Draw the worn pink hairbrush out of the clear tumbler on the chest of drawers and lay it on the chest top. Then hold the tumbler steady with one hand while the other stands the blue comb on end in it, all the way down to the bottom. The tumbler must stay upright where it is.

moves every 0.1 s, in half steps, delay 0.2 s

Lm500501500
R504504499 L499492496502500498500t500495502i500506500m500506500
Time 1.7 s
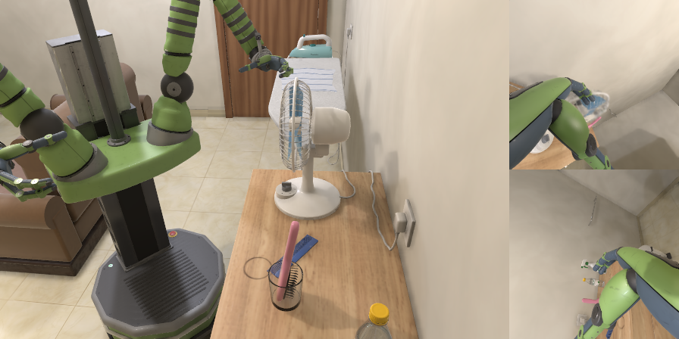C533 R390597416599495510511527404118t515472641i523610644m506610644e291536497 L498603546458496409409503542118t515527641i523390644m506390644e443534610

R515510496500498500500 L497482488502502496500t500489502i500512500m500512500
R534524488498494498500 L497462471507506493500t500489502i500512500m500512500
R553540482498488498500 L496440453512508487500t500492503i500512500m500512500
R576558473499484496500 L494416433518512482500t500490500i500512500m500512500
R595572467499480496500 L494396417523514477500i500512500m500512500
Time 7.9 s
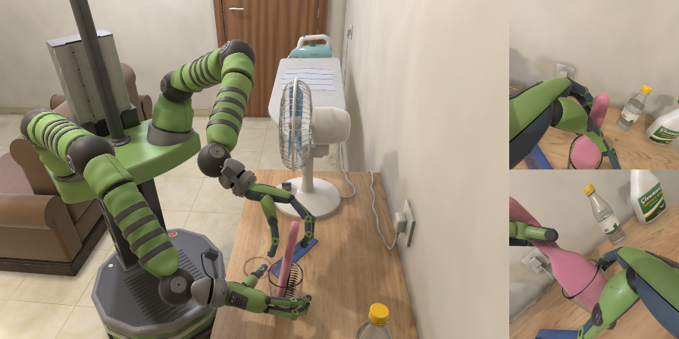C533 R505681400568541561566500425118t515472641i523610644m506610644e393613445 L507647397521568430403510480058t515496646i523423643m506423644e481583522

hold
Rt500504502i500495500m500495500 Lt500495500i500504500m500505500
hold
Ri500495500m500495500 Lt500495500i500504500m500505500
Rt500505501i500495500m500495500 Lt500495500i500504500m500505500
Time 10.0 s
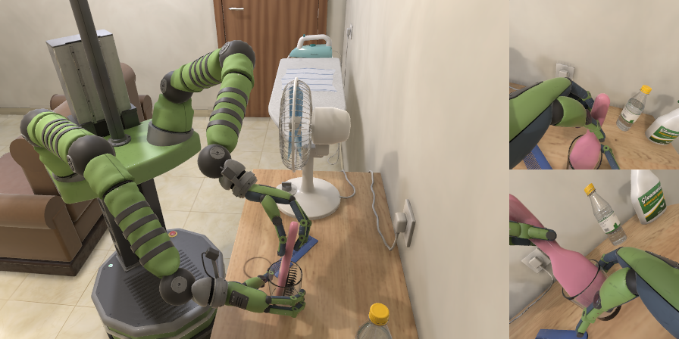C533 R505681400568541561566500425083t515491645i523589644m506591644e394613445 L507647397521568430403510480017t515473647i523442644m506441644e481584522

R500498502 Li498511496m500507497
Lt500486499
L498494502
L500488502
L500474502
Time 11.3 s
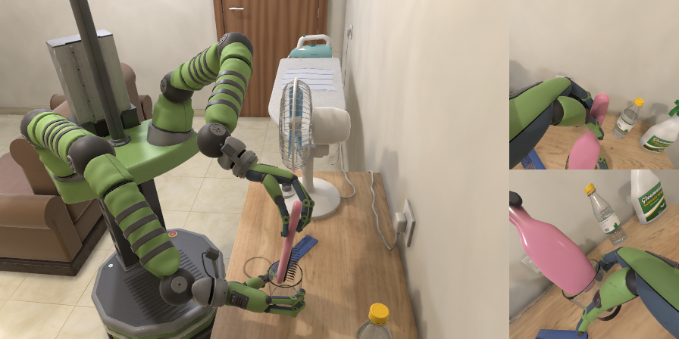C533 R505681400568541561566500425083t515491644i523589644m506591643e394613445 L509632397521568430403510480015t514471646i523442644m507441644e480579524

L502450502
L500468502
L500482502
hold
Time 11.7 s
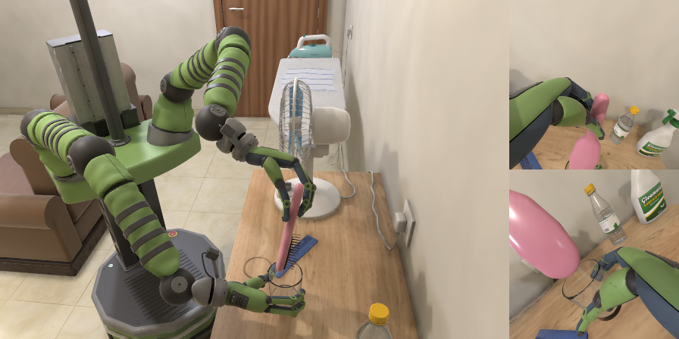C533 R505681400568541561566500425083t515491644i523589644m506591643e394613445 L509622397521568430403510480015t515471647i523442644m506441644e478575526

Lt501485499i499510497
hold
hold
L501500504502500496500t502479498i498513495m500509496
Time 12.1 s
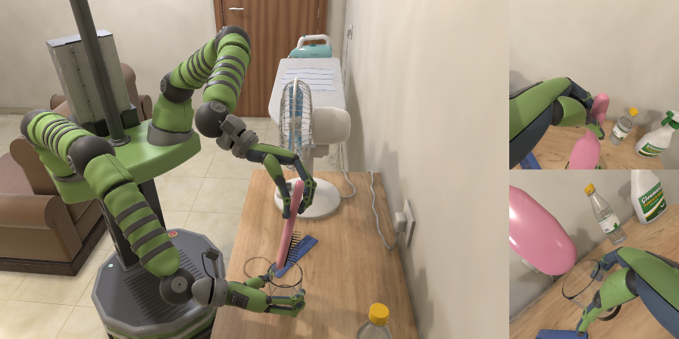C533 R505681400568541561566500425083t515491644i523589644m506591643e394613445 L509621397521568430403510480014t515471647i523442644m506441644e478575526

Rt502511503m500495500 L503502508507502493500t502477498
L508508517514504486500
L513512524521506480500i498514494
L518516532525508473500
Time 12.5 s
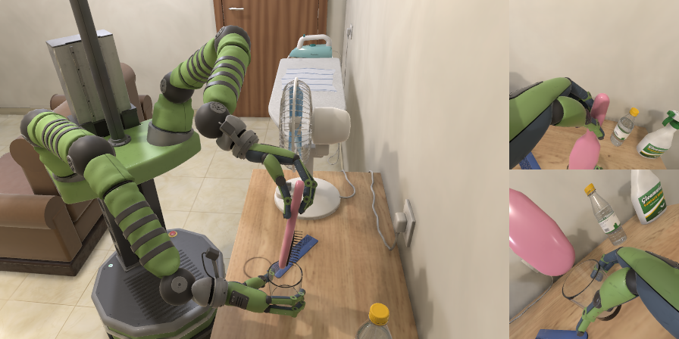C533 R505681400568541561566500425083t515492645i523589644m506591644e394613445 L510621397522569431403512481014t515471647i523443644m506441644e478574526

L522520537530510467500
L523524539535510464500
L525526541537510464500
Rt500510502 L525526541537510464500
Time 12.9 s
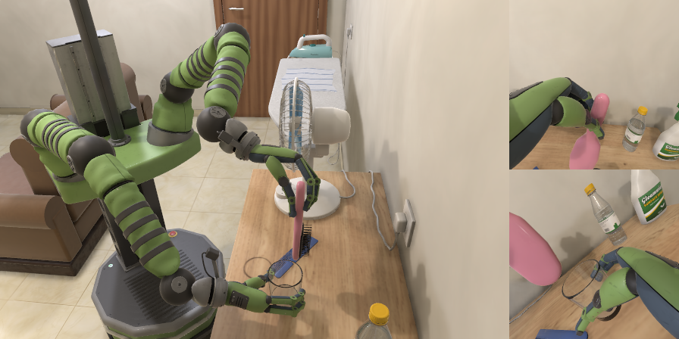C533 R505681400568541561566500425083t516492645i523589644m506590644e394613445 L513624402530574440405528487014t515471647i523443644m506441644e478573527

L525526541537510464500e503500504
L525526541537510462500
L525528541537510462500
L525530539538512466500
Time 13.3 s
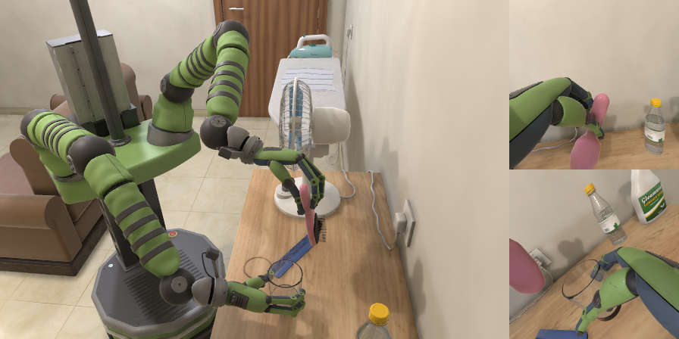C533 R505681400568541561566500425083t515491644i523589644m506590644e394613445 L518629409541578453412547500014t515471647i524443644m506441644e477571528

L524534537540512473500
L522540533543512479500
L519546528544512487500
L517552522547512494500
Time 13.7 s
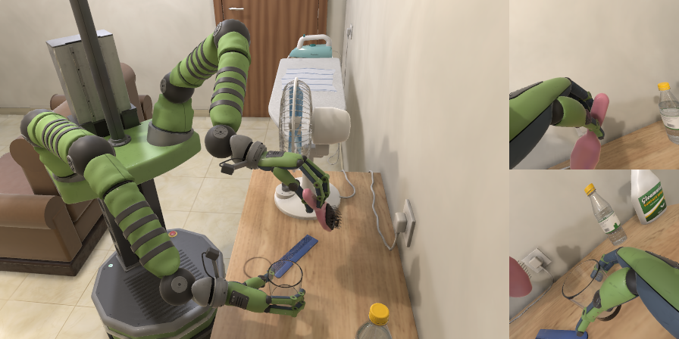C533 R505681400568541561566500425083t515491644i523589644m506590644e394613445 L523634416553578466422560516014t515471647i524443644m506441644e478571529

L518556518550510500500
L518560516552510502500
L518560516552510502500
L516560516552510504500
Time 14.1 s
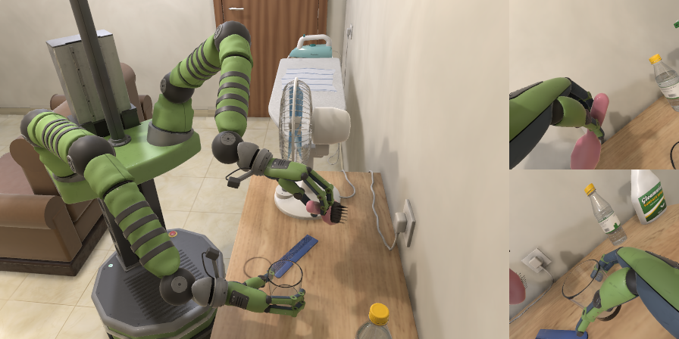C533 R505681400568541561566500425083t515491644i523589644m506590644e394613445 L526643420554583484425556536014t515471647i524443644m506441644e478572529

L516562516552510504500
L516562516552510504500
L516562516552510504500
L516562516550510504500
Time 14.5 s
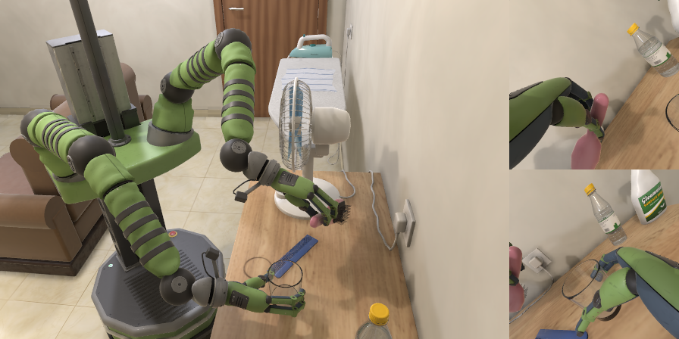C533 R505681400568541561566500425083t515491644i523589644m506590644e394613445 L529654424552585507427539555014t515471647i524443644m506441644e478578524

Rt499510502m500496500 L516564516550510504500
L518564516550510504500
L518566516552510504500
L516564516548510504500
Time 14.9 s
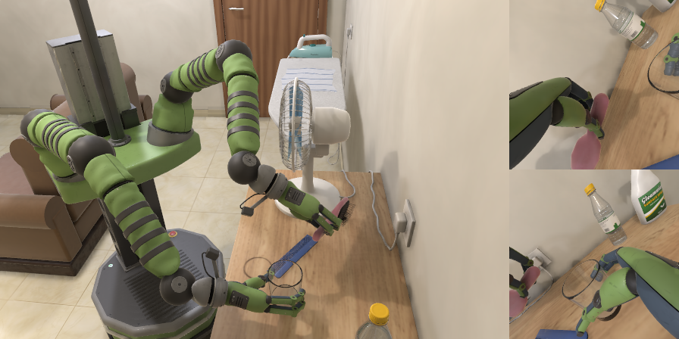C533 R505681400568541561566500425084t514491644i523589644m506591644e394613445 L532664427550582527429521568014t515471647i524443644m506441644e478585519

L512562516544510503500t503478497i497513495m500510495
L508558513534508502500
L507554509526506501500
Rt502511503 L503548506
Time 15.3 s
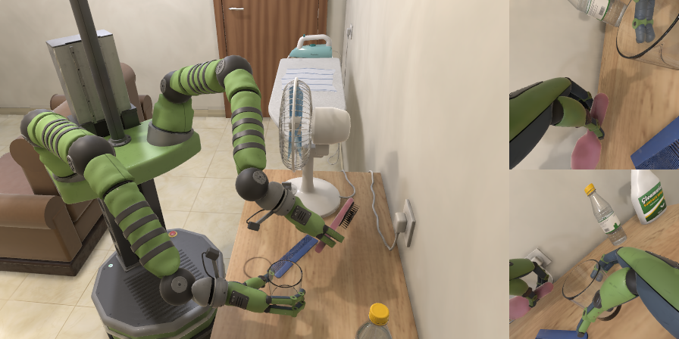C533 R505681400568541561566500425084t514491644i523589644m506591644e394613445 L534673430550575543432504573014t515471647i523443644m506441644e478592515

L501544504
L500538504
L500534502
L500526502
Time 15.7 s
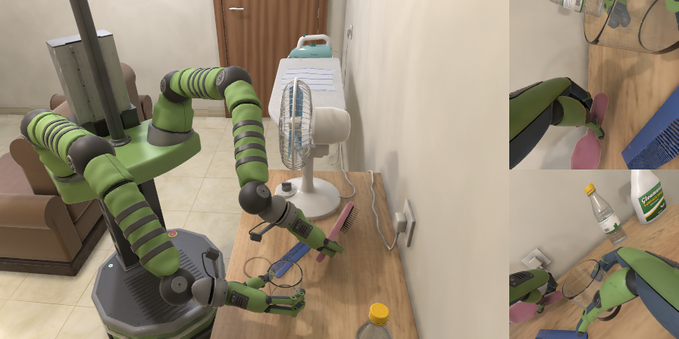C533 R505681400568541561566500425083t515491644i523589644m506591644e394613445 L535681431551572548434497575014t515471647i523442644m506441644e478599511

L498518502
L498510502
hold
hold
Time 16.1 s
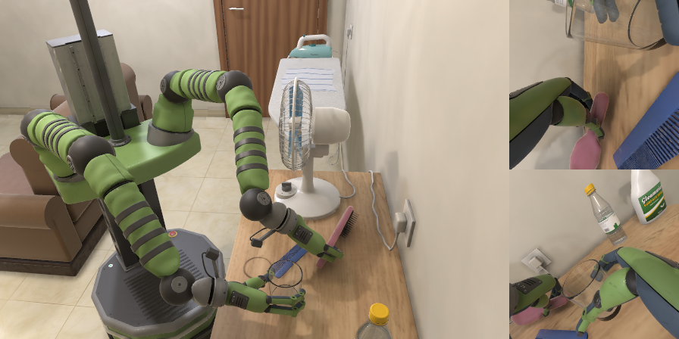C533 R505681400568541561566500425083t515491644i523589644m506591644e394613445 L535685431551571548434497575014t515471647i522442644m506441644e478602510

hold
Lt501483499i499510496m499507497
Lt500494500i500504499m500503499
Lt500501500i500499500m500499500
Lt500501500
Lt500502500i499498500m500498500
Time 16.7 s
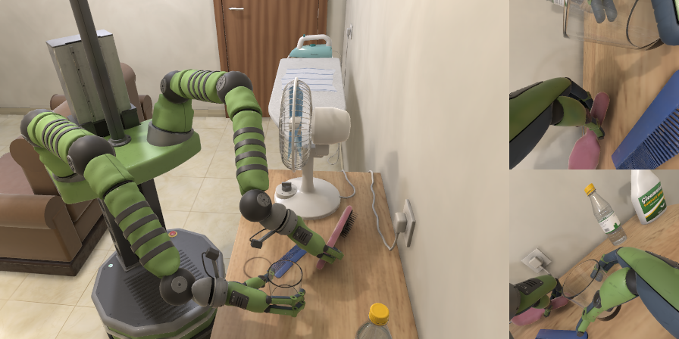C533 R505681400568541561566500425083t515491644i523589644m506591644e394613445 L535685431551571548434497575015t515471647i523442644m506441644e478602510

Lt500502500i500498499m500498499
Lt500508500i500495499m500494499
Lt500514500i500490499m500490500
Lt500514500i500490500m500491501
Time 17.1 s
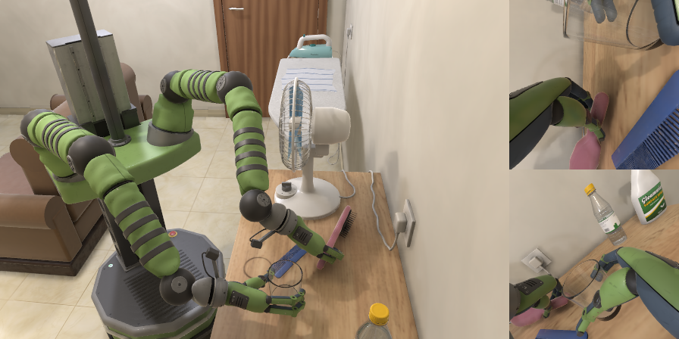C533 R505681400568541561566500425083t515491644i523589644m506591644e394613445 L535685431551571548434497575020t515474647i522439645m506439644e478602510

Li500495500m500496500
hold
Rt501509502
hold
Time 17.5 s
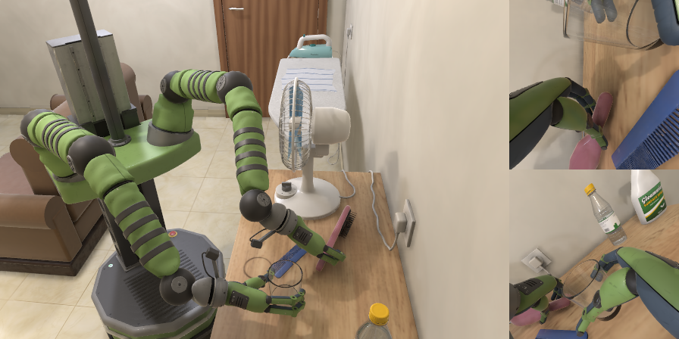C533 R505681400568541561566500425083t515491644i523589644m506591644e394613445 L535685431551571548434497575044t515488647i523429644m506429644e478602510

hold
L500496502
L500494502
L500490500
L502482498
L504472497
L506458497500498500500
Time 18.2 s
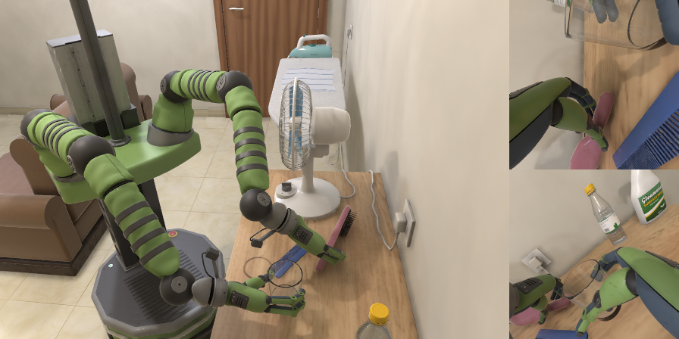C533 R505681400568541561566500425084t515491644i523589644m506590644e394613445 L535685431551571548434497575045t515489647i523429644m506430643e478602510

L506448499498494502500
L502446502494488503500
L497450508489480507500
L486460516483470508500
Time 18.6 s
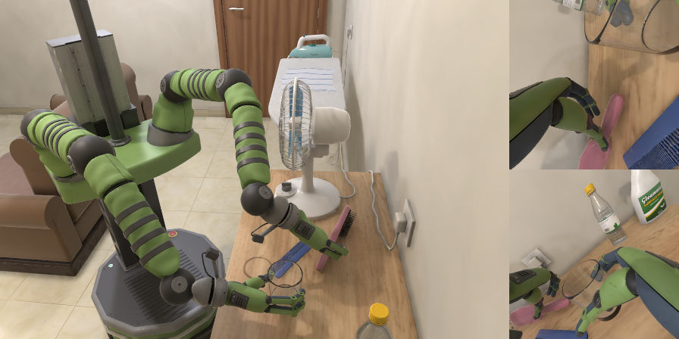C533 R505681400568541561566500425084t515491644i523589644m506590644e394613445 L536679430550572548433497574045t515489647i523429644m506430643e477600511

L479468522480464512500
L472474529478458513500
L470478531476458513500
L470480533476456513500
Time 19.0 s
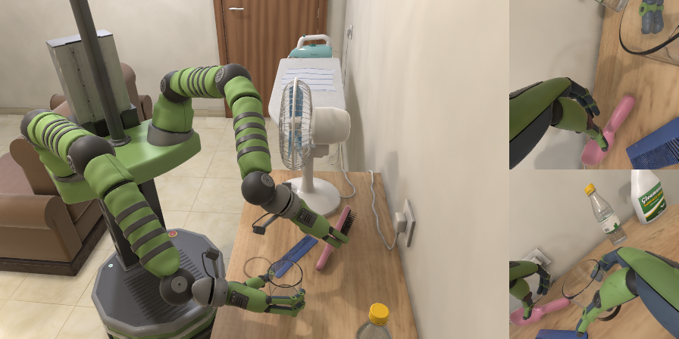C533 R505681400568541561566500425084t515491644i523589644m506590644e394613445 L534673432539578549422500563045t515489647i523429644m506430643e477597512

L470480533476456513500
L470482533476456515500e516484520
L470480533476456513500e517484522
L468482532476456513500
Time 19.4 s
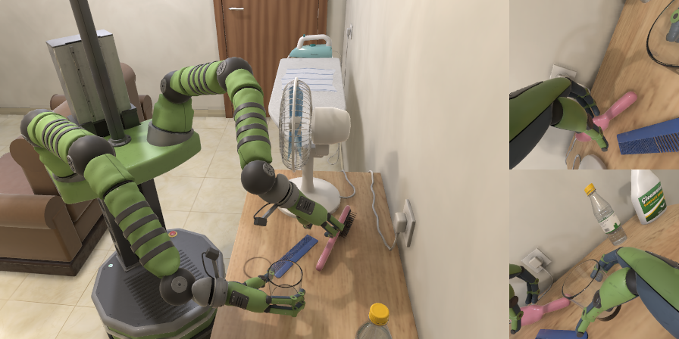C533 R505681400568541561566500425084t515491644i523589644m506590644e394613445 L528671437520587544409500541045t515489647i523429644m506430643e479592515

L470484533476456511500
L472486529475458507500
L477490525476458501500
L481494520475460493500
